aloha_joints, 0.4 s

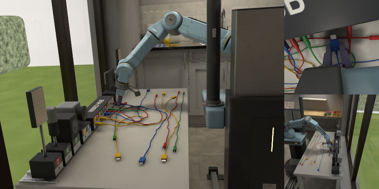R joints -62 64 25 79 -47 34 5, 204 644 42, 0 26 -96, 100 0 0, 18. Torso joints 519. Base. Camera -1181 291 469, 95 16 -26, 14 -99 -6
[-1.090, 1.115, 0.435, 1.383, -0.818, 0.591, 0.080, 0.24, 0.519, 0.000, 0.000, 0.000]

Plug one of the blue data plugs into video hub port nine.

[-1.092, 1.133, 0.435, 1.362, -0.817, 0.593, 0.076, 0.00, 0.519, 0.000, 0.000, 0.000]
